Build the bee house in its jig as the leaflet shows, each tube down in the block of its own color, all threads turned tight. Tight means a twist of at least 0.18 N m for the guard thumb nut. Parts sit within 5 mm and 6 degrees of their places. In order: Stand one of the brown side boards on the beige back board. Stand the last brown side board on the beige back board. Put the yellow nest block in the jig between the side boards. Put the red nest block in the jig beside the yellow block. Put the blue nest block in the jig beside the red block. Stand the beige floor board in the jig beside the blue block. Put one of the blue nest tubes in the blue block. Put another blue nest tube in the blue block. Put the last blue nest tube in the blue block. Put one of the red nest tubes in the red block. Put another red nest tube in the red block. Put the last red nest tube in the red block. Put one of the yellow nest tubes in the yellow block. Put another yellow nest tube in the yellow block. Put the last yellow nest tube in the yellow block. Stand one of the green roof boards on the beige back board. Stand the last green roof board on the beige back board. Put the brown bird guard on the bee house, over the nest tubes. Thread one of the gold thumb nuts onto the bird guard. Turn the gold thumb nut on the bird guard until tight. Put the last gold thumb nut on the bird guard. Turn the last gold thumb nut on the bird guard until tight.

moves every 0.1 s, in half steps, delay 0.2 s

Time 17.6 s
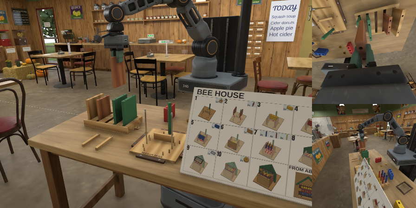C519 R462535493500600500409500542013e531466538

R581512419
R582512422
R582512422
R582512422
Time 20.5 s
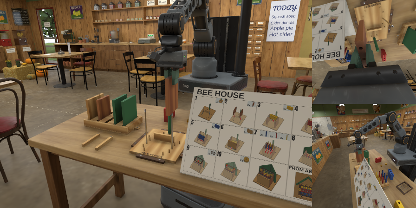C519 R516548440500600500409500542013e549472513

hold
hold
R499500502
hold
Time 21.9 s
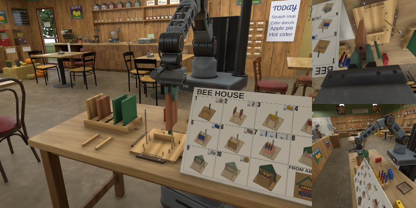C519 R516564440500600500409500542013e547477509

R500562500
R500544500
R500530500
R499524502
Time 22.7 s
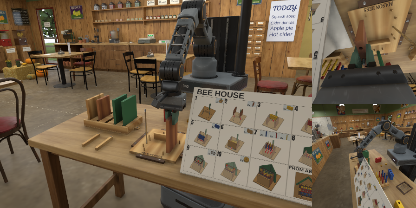C519 R516587440500600500409500542013e544487502

hold
hold
hold
hold
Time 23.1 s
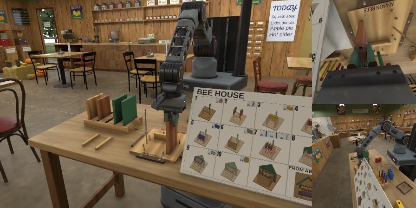C519 R516587440500600500409500542021e544488502

hold
R500486500
R500472500
R500456500
R500448500
R500446500
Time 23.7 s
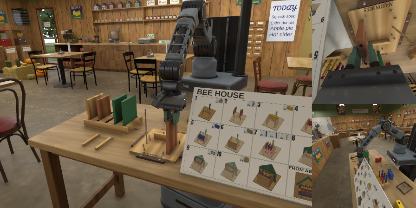C519 R516584440500600499409500542022e544485504

R495450504500500500514
R477460521
R454472541
R432484561
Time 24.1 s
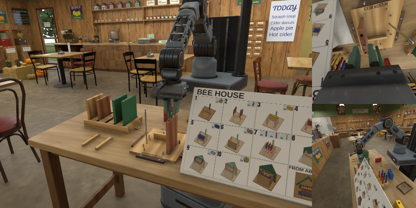C519 R515573441500600499409500542022e545479508

R420492570
R414498576
R412502579
R412504579
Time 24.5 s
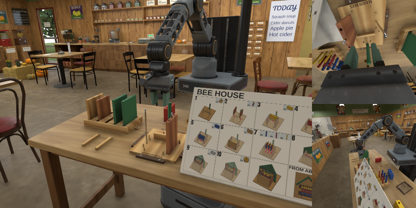C519 R501570454500600499409500542036e539475515

R412504579
R413506578
R413506578
R413506578
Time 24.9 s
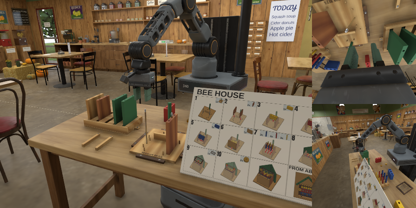C519 R483571470500600499409501542036e530475522

R415506579
R413506578
R414506576
R414506576
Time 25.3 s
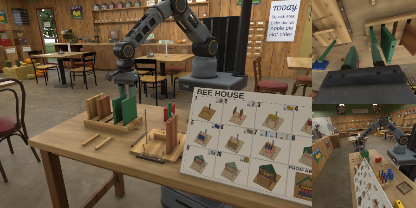C519 R467572484500600499409501542036e524477528

R416506577
R417508575
R422510571
R436512558
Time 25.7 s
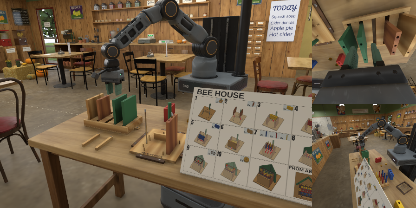C519 R447573503500600499409501542036e512484536

R451512544
R468512528
R480512516
R491510509
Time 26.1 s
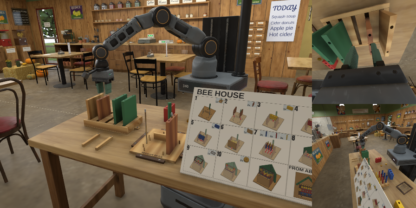C519 R435575514500600499409501542036e506491540

R496508503
hold
hold
hold
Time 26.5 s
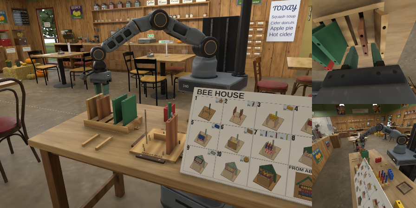C519 R433577516500600499409500542036e505492541

R500514500
R500528500
R500542500
R500546500
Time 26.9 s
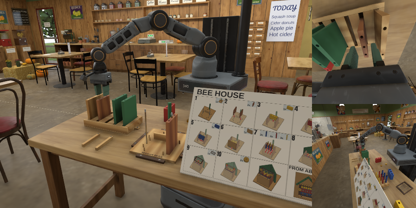C519 R433580516500600499409500542036e504494540

R500542500
R500530500
R500514500
R500504500
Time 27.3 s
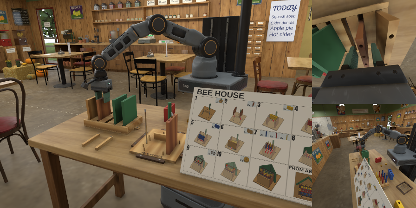C519 R432588516500600499409500542036e502498540

hold
R500500500500500500471
hold
hold
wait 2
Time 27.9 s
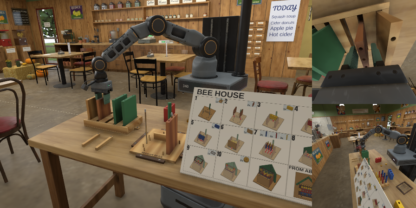C519 R432589516500600499409500542032e502499540

hold
hold
hold
hold
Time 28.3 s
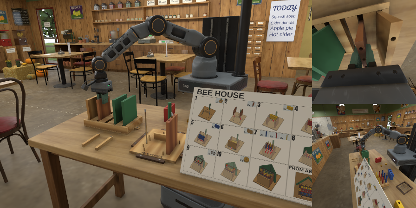C519 R432589516500600499409500542013e502499540

hold
R500486500
R500472500
R500456500
R500446500
R500432500
R501422498
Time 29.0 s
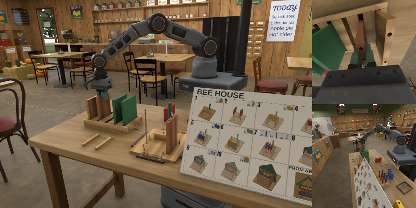C519 R432584516500600499409500542013e503496540

R507406492
R513396484
R525396471
R539406458
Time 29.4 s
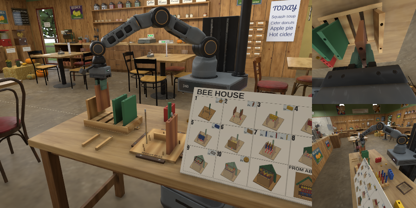C519 R433565515500600499409500542013e509485541

R553426442
R562444429
R571466421
R575480418
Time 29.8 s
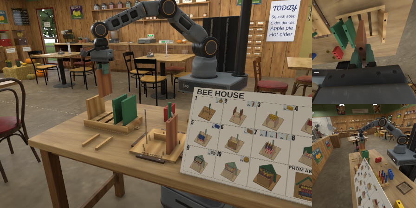C519 R441549507499600499409500542013e516478539

R576490416
R576496416
R577498415
R576498416
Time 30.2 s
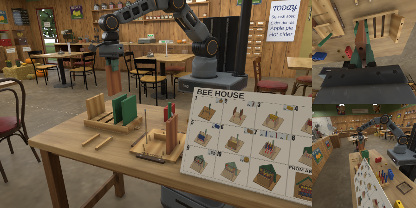C519 R458543488500600500409500542013e527471532

R576498416
R574500415
R572500419
R569502426
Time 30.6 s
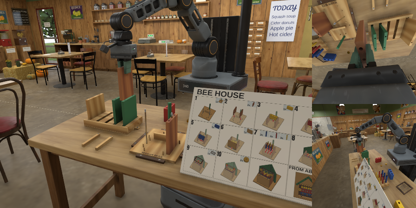C519 R474543470500600500409500542013e533471525

R556504440
R541506454
R526508469
R517506482
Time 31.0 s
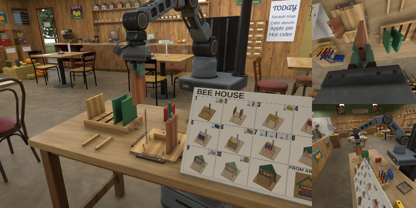C519 R487544456500600500409500542013e537472519

R510506490
R505506496
hold
hold
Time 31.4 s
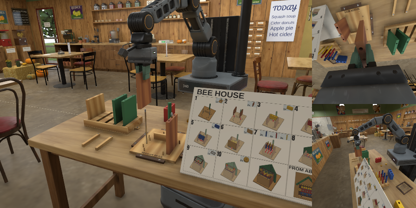C519 R490545452500600499409500542013e538473518

hold
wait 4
R500502500
R500504500
R500508500
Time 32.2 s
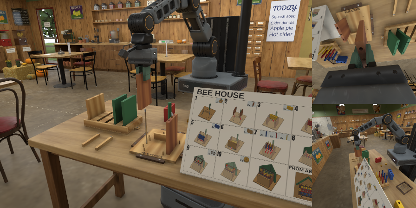C519 R490546452500600499409500542013e538473518

R499510502
R499512502
R500510500
R500510500
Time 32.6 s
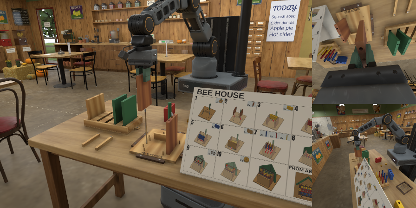C519 R490548452500600499409500542013e538474517

R500510500
R500508500
hold
hold
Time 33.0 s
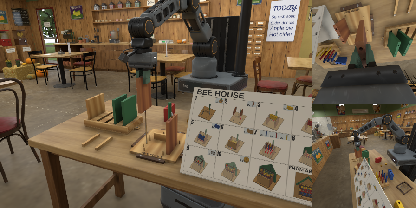C519 R490550452500600499409500542013e537474517

hold
R500512500
R500528500
R499554502
R500572500
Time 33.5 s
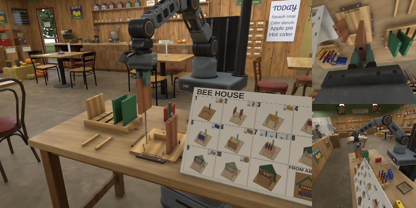C519 R490552452500600499409500542013e537475516

R500584500
R500586500
R500584500
R501578503
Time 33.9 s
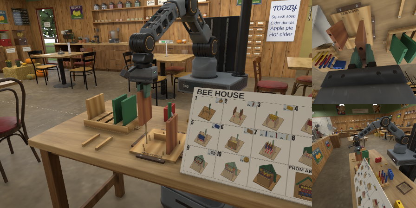C519 R490567452500600500409500542013e534481512

R502562501
R500544500
R500530500
R500524500
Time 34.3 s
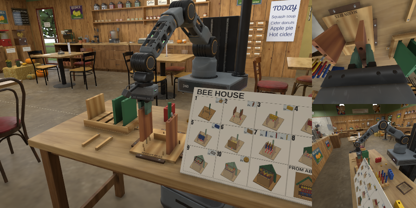C519 R490582452500600499409500542013e532487509

R500520500
R500516500500500500510
R500508500500500500509
hold
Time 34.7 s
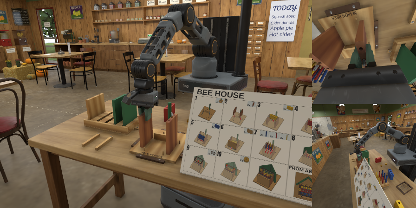C519 R490587452500600500409500542013e531490508

hold
hold
hold
hold
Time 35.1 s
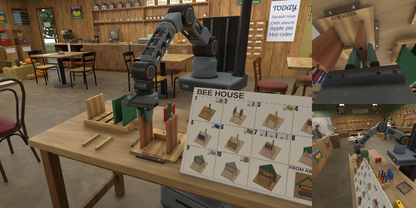C519 R490588452500600499409500542022e531490508

hold
hold
R500486500
R500470500
R500454500
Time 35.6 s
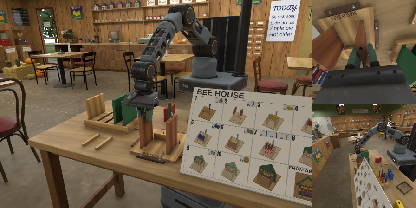C519 R490587452500600500409500542022e531489508

R500448500
R500442500
R506442501500498500534
R532446504500492500500
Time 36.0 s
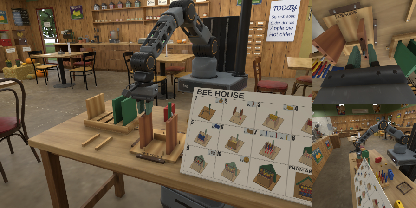C519 R490576452500600499409500542022e533484511

R561454506500484500500
R590470507500476500500
R607490509501472498500
R615504511501470498500
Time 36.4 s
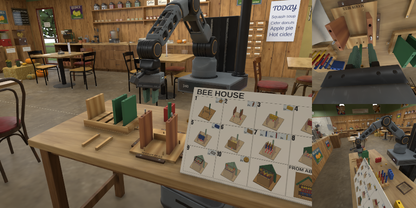C519 R501567453500600499405500532030e540475515

R617512512500468500500
R615514511500468500500
R615516511500470500500
R615516511501470498500
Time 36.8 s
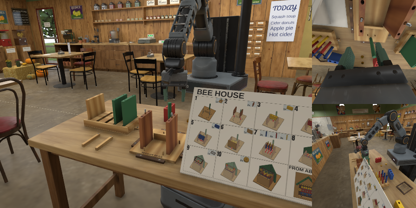C519 R523569455500600499401500513056e549469516

R616516509501468498500
R616516505500468500500
R616516501500468500500
R616516493501470498500
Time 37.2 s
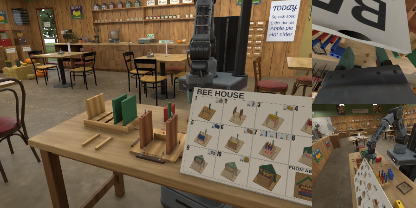C519 R550572457500600500401500488056e562465517

R612516487501470498500
R613516478500468500500
R611516473500468500500
R611516465501468498500
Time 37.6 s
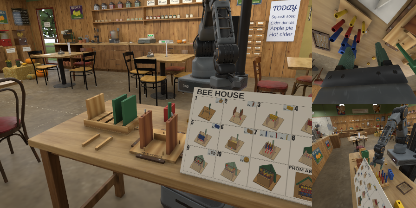C519 R573576454499600500406499466056e572467514

R607516459501468498500
R608516454498470499500
R606516454498470499500
R604516453501470498500
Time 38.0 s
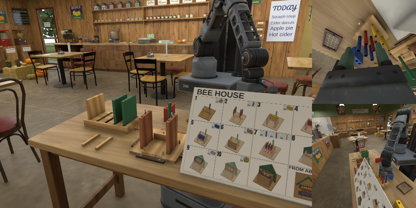C519 R593579448500600500415500448056e580472510

R605518451501468498500
R605520451498470499500
R602522452498470499500
R595526457498472499500
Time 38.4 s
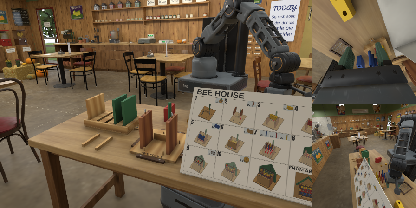C519 R618583436500600500430500428056e594485502

R583532462500476500500
R562534470500482500500
R541534479499488497500
R521530487499494497500
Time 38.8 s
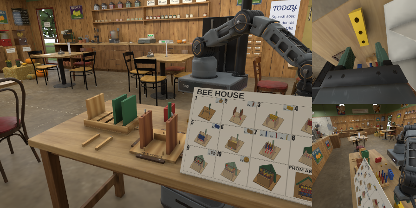C519 R636589429499600501444500417056e603502497

R508522493498496499500
R504514497
R501508498
hold
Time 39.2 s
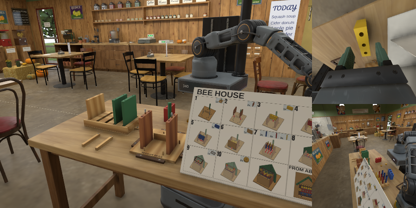C519 R639594427500600500447500415056e605508496

hold
hold
R499508502
R499516502
R500528500
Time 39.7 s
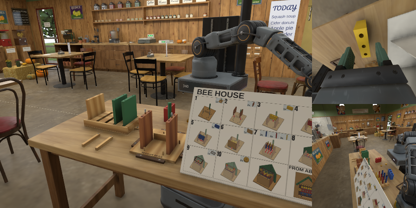C519 R639594427500600500447500415056e605509495

R500532500
R500528500
R500518500
hold
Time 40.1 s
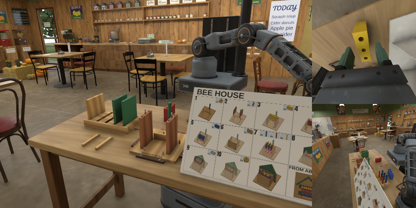C519 R639600427500600500447500415056e606513495

hold
hold
R500500500500500500466
hold
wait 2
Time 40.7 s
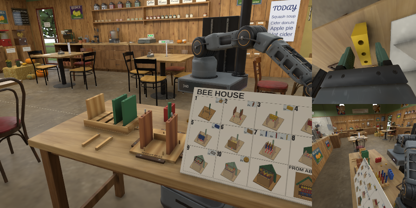C519 R639601427500600500447500415056e606514494

hold
hold
hold
hold
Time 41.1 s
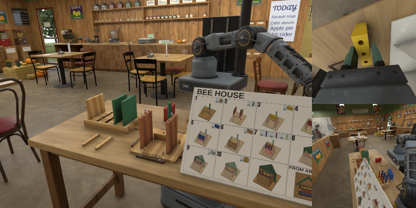C519 R639601427500600500447500415032e606514494

hold
R499500502500500500492
hold
hold
hold
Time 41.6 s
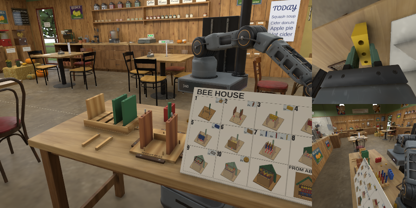C519 R639601427500600500447500415030e606513495

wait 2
R500486500
R498468499
R495438502
R487414507
R471402516
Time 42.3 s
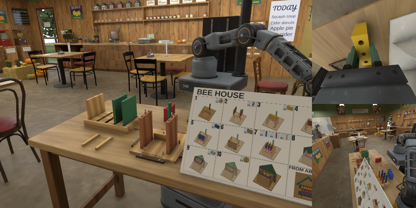C519 R639597427500600500447500415030e605511495

R451404526500498500500
R430416535
R417430543502498501500
R405450548502496501500
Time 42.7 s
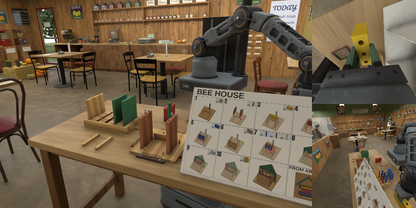C519 R632578431501600499448499415030e601494499

R401464550
R396474552502498501500
R396476552502498501500
R394478551502496501500
